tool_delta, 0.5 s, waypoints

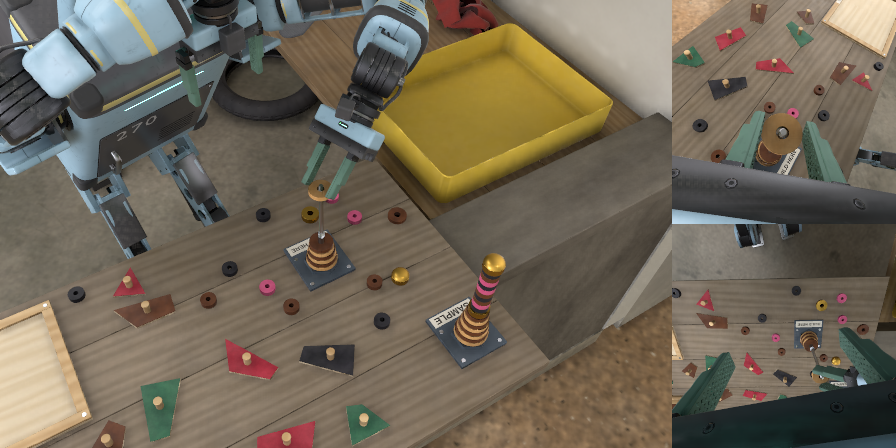R -165 659 819, 0 100 0, 74 0 67, 110. L -16 803 730, -44 70 -56, -78 0 62, 40. Base. Camera 1033, 1 78 63, 100 -1 0

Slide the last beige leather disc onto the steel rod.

R500500500 L436503553500528500491 B500500500
